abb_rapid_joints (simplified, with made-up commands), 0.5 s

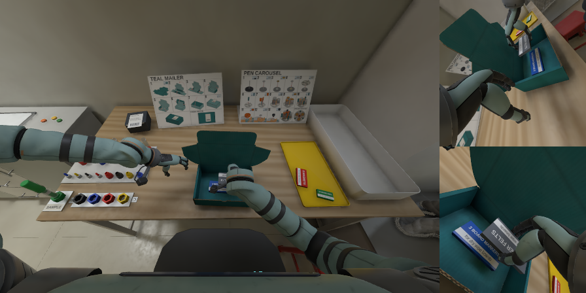R joints 16 12 -46 119 28 -118 91, 362 -46 104, 0 0 -100, 100 -3 0, 47, tips 13 12 104, 17 73 107, 4 71 105. L joints 78 72 -106 121 63 -21 25, 381 174 140, 3 0 -100, -46 89 -1, 60, tips 13 -3 105, 18 -75 105, 3 -76 106. Torso joints 340. Base. Head 0 49. Camera 90 1 664, 62 0 -78, 0 -100 0
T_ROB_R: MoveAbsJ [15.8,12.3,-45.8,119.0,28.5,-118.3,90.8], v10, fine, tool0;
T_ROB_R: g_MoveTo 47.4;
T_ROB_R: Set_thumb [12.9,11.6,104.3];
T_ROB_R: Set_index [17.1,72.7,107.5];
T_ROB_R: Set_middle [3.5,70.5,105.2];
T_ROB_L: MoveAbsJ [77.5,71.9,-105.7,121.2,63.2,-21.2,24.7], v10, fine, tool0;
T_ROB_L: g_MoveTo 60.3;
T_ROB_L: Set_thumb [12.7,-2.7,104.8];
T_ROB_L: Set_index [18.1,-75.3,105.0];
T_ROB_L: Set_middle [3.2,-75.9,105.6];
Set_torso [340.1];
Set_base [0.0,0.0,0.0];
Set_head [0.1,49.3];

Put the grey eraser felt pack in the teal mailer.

T_ROB_R: MoveAbsJ [18.0,12.9,-53.9,106.9,20.5,-104.7,94.4], v150, fine, tool0;
T_ROB_R: g_MoveTo 32.8;
T_ROB_R: Set_thumb [11.8,25.6,102.3];
T_ROB_R: Set_index [17.1,71.8,107.5];
T_ROB_R: Set_middle [4.1,58.0,102.9];
T_ROB_L: MoveAbsJ [77.4,71.9,-105.7,121.1,63.1,-21.1,24.6], v10, fine, tool0;
T_ROB_L: g_MoveTo 60.1;
T_ROB_L: Set_thumb [12.9,-2.7,104.7];
T_ROB_L: Set_index [17.3,-75.0,105.1];
